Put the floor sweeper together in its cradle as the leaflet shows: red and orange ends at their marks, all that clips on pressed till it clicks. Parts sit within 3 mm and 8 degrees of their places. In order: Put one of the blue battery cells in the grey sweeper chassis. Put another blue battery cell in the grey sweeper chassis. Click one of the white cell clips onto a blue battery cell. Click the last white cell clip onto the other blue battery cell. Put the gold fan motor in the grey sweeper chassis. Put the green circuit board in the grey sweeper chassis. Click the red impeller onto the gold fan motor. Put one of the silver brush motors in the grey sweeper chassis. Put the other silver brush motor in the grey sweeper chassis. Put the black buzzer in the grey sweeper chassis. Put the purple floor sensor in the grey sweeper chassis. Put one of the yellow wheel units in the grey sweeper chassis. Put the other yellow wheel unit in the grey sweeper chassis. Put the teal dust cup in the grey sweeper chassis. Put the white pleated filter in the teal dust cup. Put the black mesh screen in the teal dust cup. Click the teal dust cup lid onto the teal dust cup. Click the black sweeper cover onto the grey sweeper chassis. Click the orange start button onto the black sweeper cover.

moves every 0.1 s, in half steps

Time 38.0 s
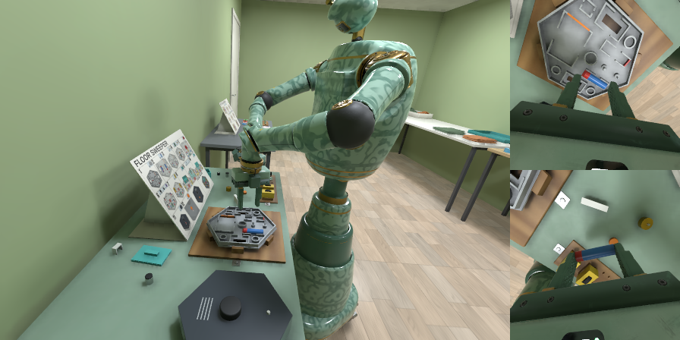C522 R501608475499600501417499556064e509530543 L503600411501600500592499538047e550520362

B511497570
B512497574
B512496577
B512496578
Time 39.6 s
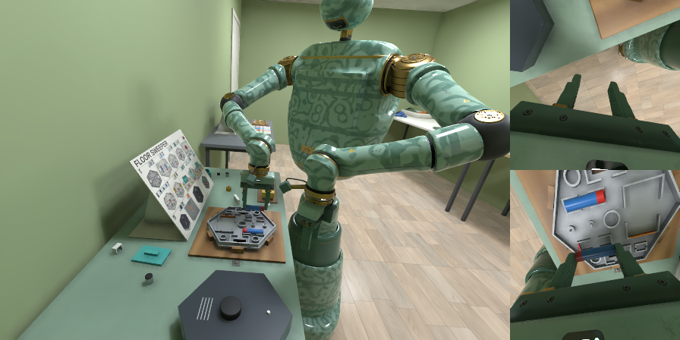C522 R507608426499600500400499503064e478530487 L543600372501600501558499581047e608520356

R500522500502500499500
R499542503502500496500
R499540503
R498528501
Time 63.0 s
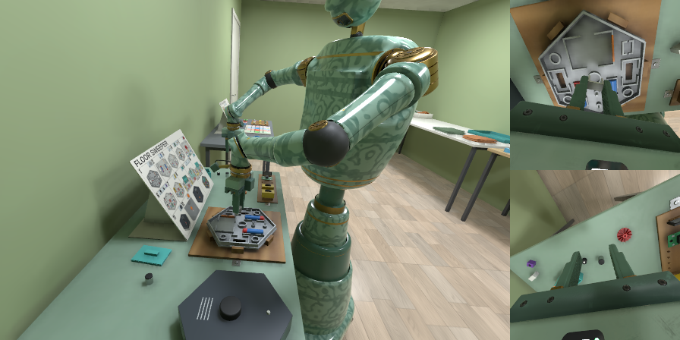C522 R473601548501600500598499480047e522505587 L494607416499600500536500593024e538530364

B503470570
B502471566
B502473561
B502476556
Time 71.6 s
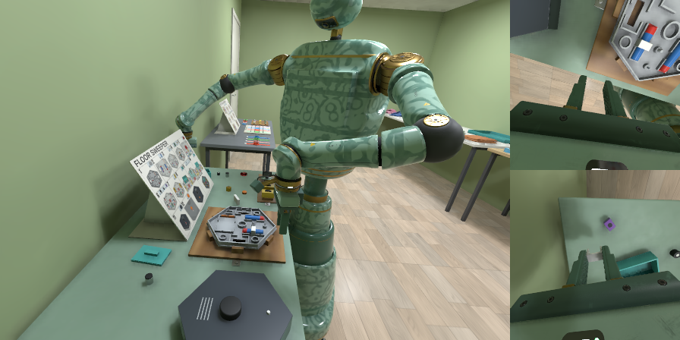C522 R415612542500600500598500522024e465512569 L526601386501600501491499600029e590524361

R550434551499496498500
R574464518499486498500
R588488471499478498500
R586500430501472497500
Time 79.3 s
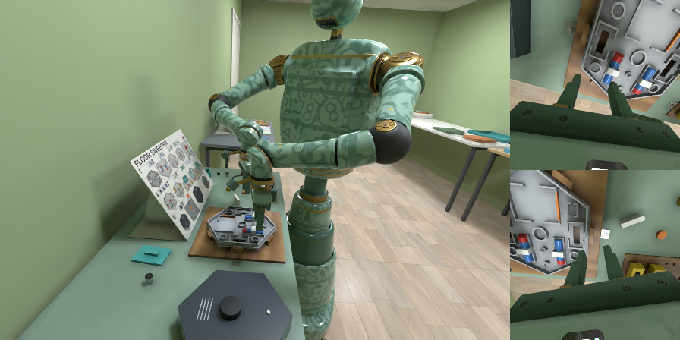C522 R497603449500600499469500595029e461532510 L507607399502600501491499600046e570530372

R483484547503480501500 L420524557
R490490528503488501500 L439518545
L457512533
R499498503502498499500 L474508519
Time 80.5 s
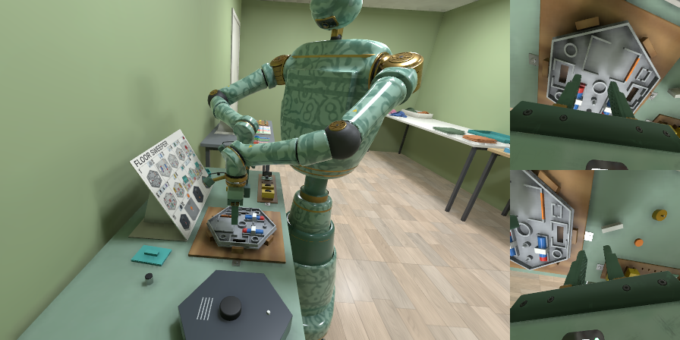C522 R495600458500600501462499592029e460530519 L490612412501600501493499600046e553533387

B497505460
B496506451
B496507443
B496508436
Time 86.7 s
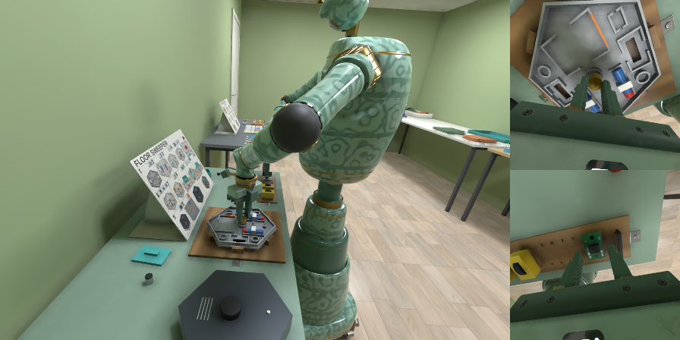C522 R522616525501600500502500600042e548535587 L498615415500600500572500569022e521522358

hold
hold
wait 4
R505516497498502501500 L498506501499500498500
R507534496 L497512499498500497500
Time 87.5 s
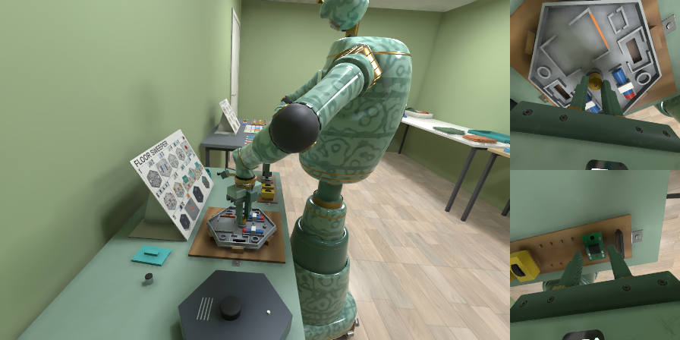C522 R523618524501600500502500600042e548536587 L498616415501600499572500569022e520522359

R506536498498502501500 L497510499
R503528501 L498504501
R502516499 L499500503
hold
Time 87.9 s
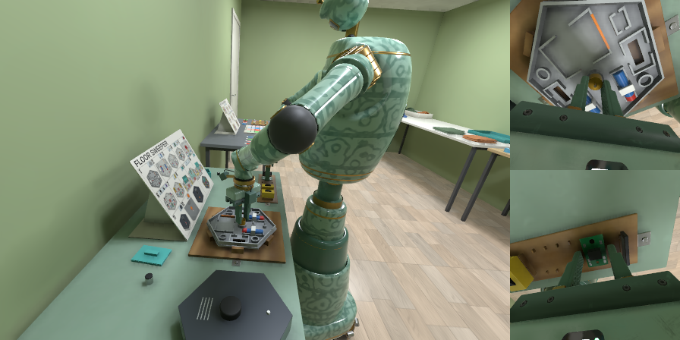C522 R523623524500600499503501600042e549539585 L497617415502600499572500569022e519523360

L500508500
L502516499
hold
hold
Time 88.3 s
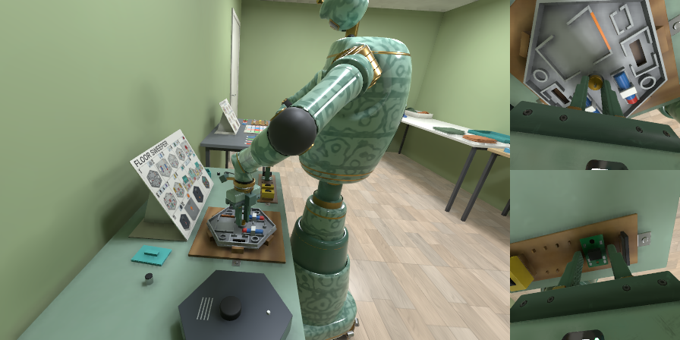C522 R523623524500600499503501600042e549539585 L497619415502600499572500569022e520524360

L500502500
hold
R500498500500500500460 L500502500499500498518
R500498500500500500460
R500500500500500500470 L500500500500500500500
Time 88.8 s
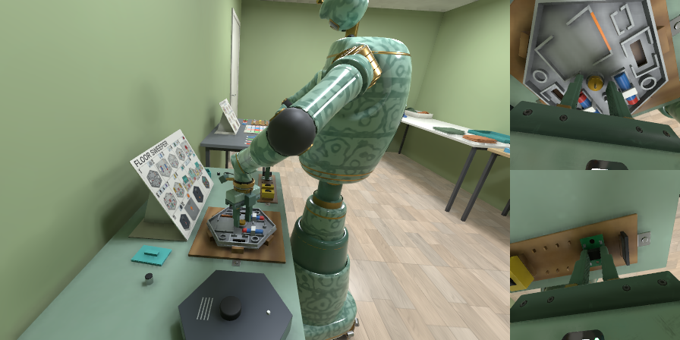C522 R523623524500600499503501600019e549539585 L497619415502600498572499569040e519524361

hold
L500496500
L498484501
R500496500 L493470500
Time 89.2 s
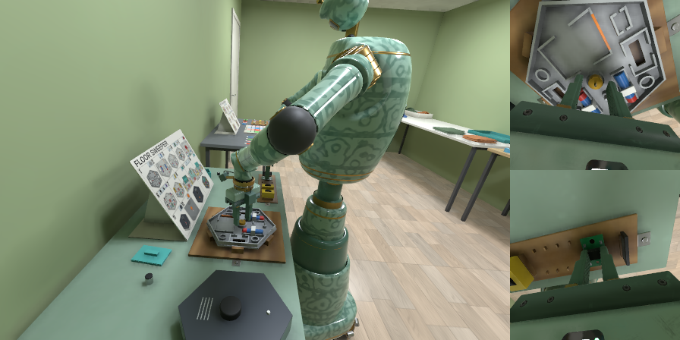C522 R523623524500600499503501600019e549539585 L497617415502600499572499569040e519524360

R501480497 L474460500500498500500
R501464490 L451456498
R502464458500504500500 L434454498501496502500
R501468425500508500500 L427454498
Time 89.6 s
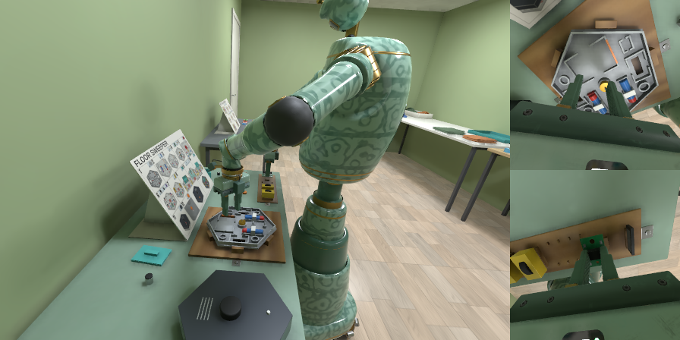C522 R523616518500600499505501600019e547537584 L486607415501600499571500571040e517520360

R502472401500512500500 L430460498502496499500
R501474387500512500500 L440468499
R502476382500512500500 L457476500500498500500
R502476386500512500500 L471484500
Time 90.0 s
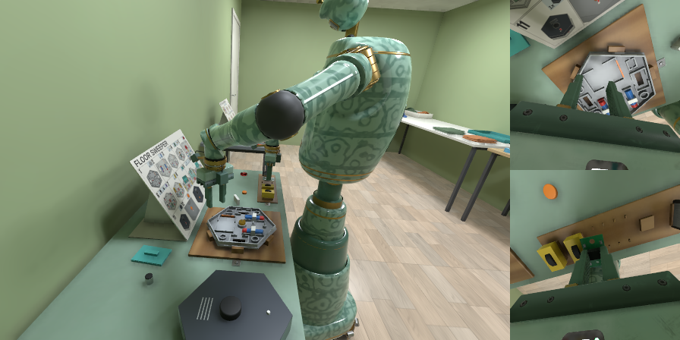C522 R524611494500600499514501599019e536541567 L474601415502600500569499572040e513517362

R503478398500510500500 L486490500
R502482415500508500500
R503488438500506500500
R502490458498504501500
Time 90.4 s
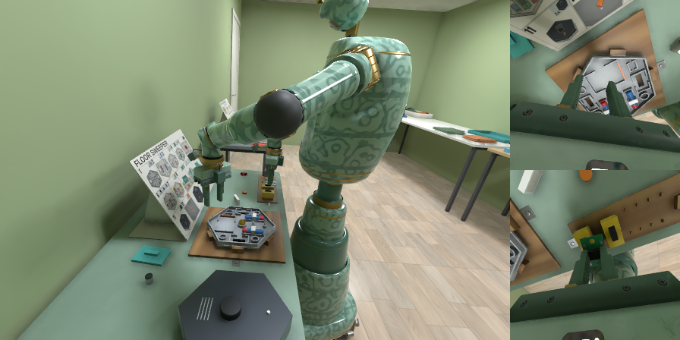C522 R524608478500600500520500598019e530542550 L473600415502600500569499572040e512517363

R501494480
hold
hold
hold
R500500500
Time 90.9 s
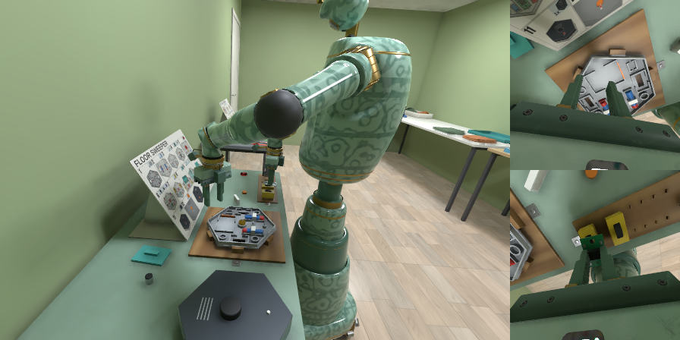C522 R524607476500600499520501598019e529542548 L473600415502600500569499572040e512517363

B500502501
B501509504
B502519509
R499500496502502499500 B503529514
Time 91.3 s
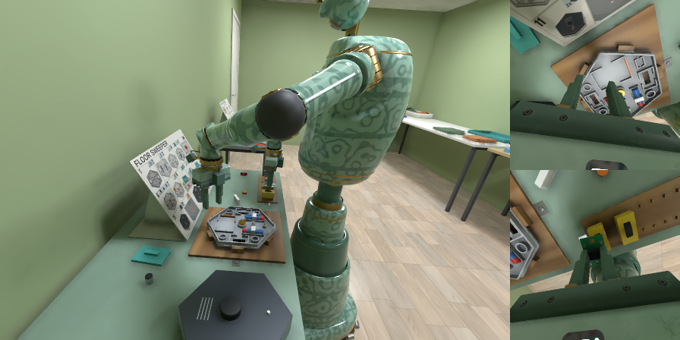C522 R522607470500600499518501598019e527543543 L472600408502600499568499573040e513517358

B504537518
B504543521
B504547523
L502500499 B504549524
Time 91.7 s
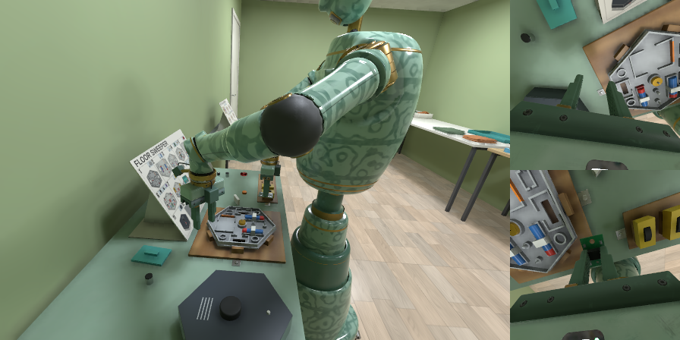C522 R517608447500600500513500599019e518542522 L471600382502600500563499578040e515517336

B504550524
B504548523
B504543521
B504536518
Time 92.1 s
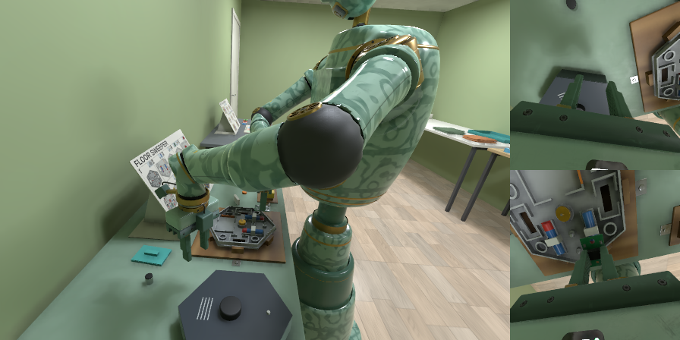C522 R514608423500600500506500600019e509542497 L472601355502600500558499582040e519517312

B503528514
B502519509
hold
hold
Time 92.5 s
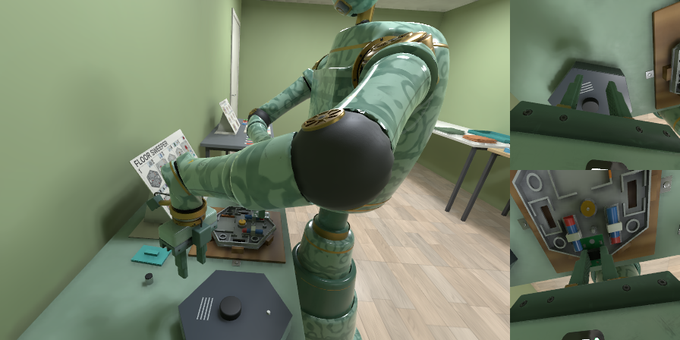C522 R513608415500600500504500600019e506542487 L473601346502600500556499583040e521517302

hold
hold
hold
hold
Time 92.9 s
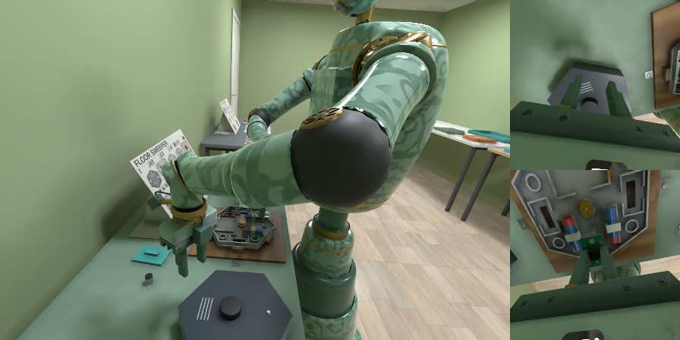C522 R513608415500600500504500600019e506542487 L473600346502600500556499583040e521517302

hold
hold
hold
hold
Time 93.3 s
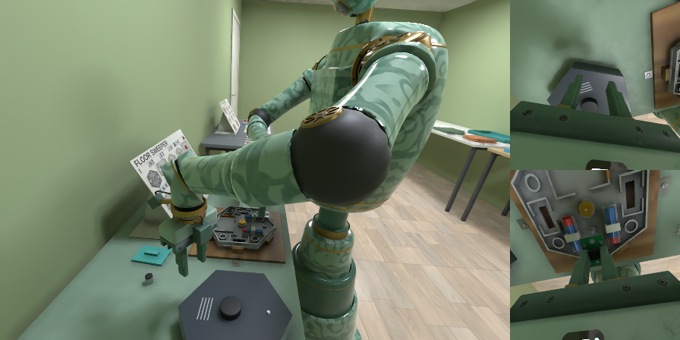C522 R513608416500600500504500600019e506542487 L473600347502600500556499583040e521517302

R494520499
R488538500
R491538501498498501500
R498528501
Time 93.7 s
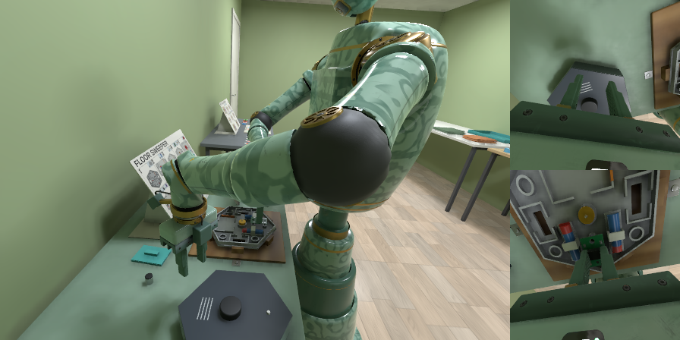C522 R511614416500600500503500600019e508545487 L473600347502600500556499583040e521517302

R503514501
hold
R503500501
R503502501
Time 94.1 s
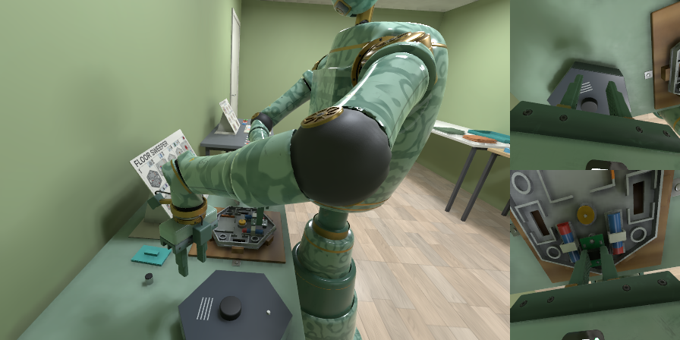C522 R512616416500600499503501600019e509546487 L473600347502600500556499583040e521517302

R500508500
R500514500
R500510500
hold
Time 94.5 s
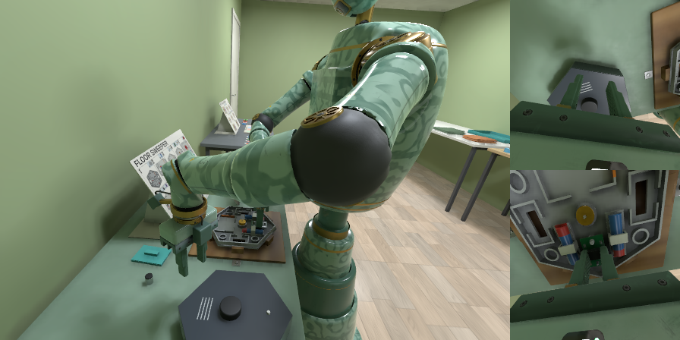C522 R512618416500600499503501600019e510547486 L473600347502600500556499583040e521517302

hold
R500500500500500500519 L486506507
R498498501 L467516515500498500500
R499482506 L448526522
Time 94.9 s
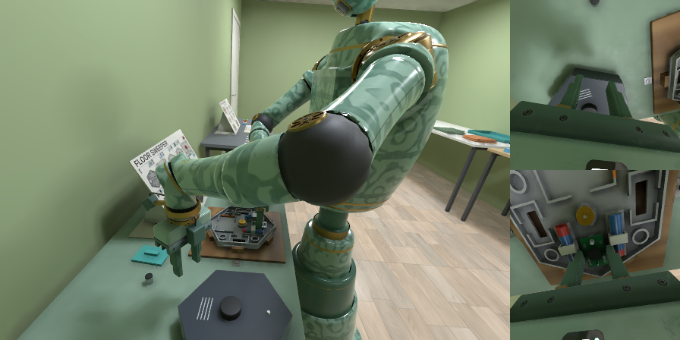C522 R512617416500600500503500600038e510547486 L468603349502600500555499583040e518518305

R498466516 L434532527500498500500
R493466545 L420538531500496500500
R489474579 L413542535499496503500
R484484604 L420540535499496503500
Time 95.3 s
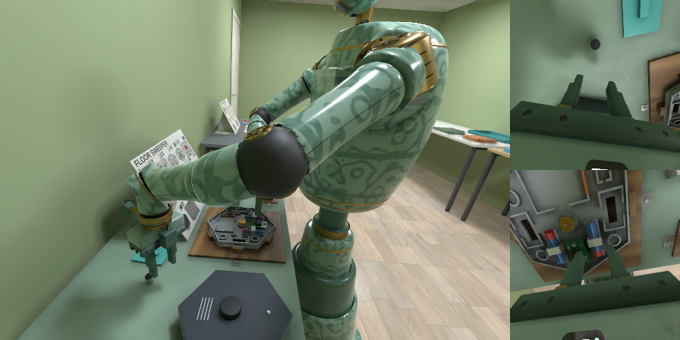C522 R510611428500600499503501600038e507543497 L451612355503600500553498585040e507525320

R483492616 L432532528
R481496620 L452522517
R482498622 L467514512
R483500621 L483506506
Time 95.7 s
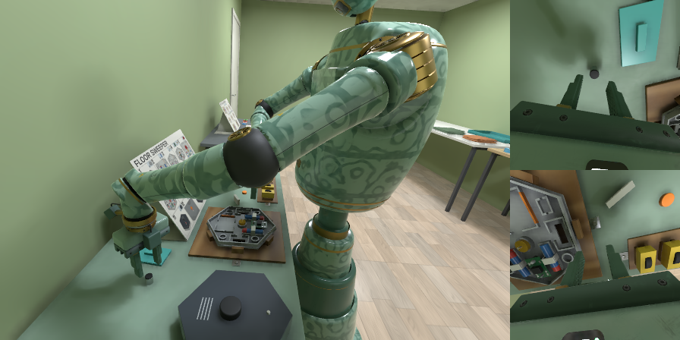C522 R505610454500600499503501600038e513536521 L441617359502600500552499585040e501530335

R483500621
R482500619
R482500619
R482500622 L502500499500498500500
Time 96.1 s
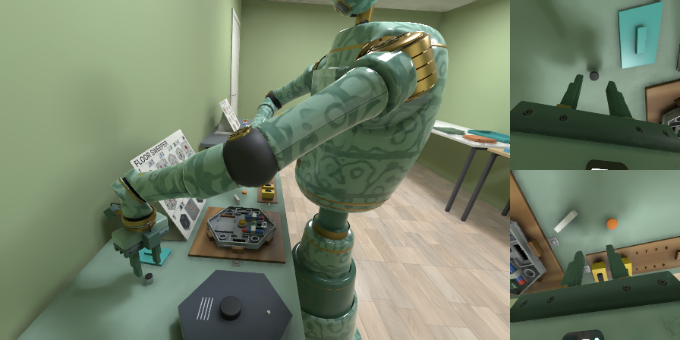C522 R502610480500600499503501600038e524528540 L441617359501600500552499585040e501530336

R482500622
R482500622502500499500
R482500619 L500498500
R482500619
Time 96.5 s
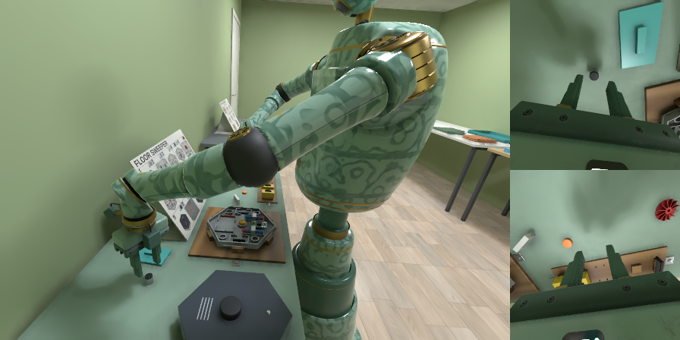C522 R497610506501600499503500600038e536519552 L441617359502600500552499586040e501530336

R481500620
R482506619
R483512616
R485522601
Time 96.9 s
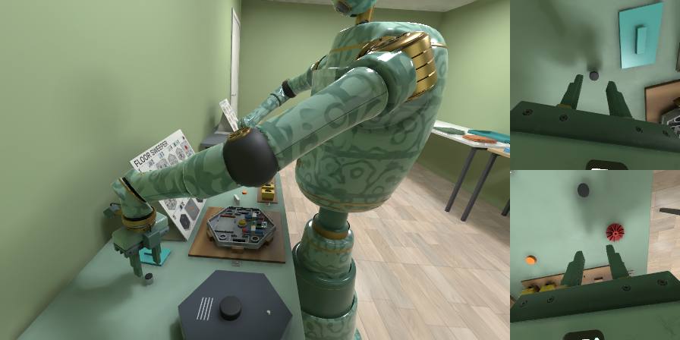C522 R493612531501600499503501600038e544513557 L441616359502600500552499586040e501530336

R489532579
R494534549
R496530524
R499518506
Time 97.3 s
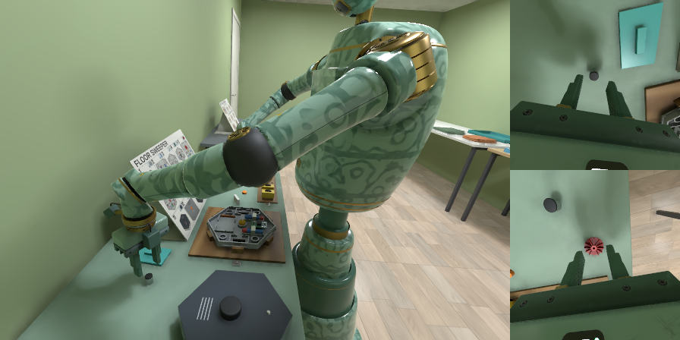C522 R492619541501600499503501600038e543516556 L441617359502600500552499586040e501530336

hold
hold
hold
hold
R500500500501500502521 L500500500
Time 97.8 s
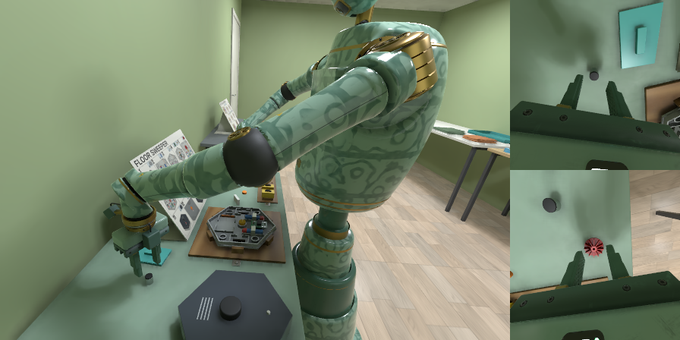C522 R492620540501600500503500600038e543516555 L441617359502600500552499586040e501530336

hold
hold
R502502499
R505516497
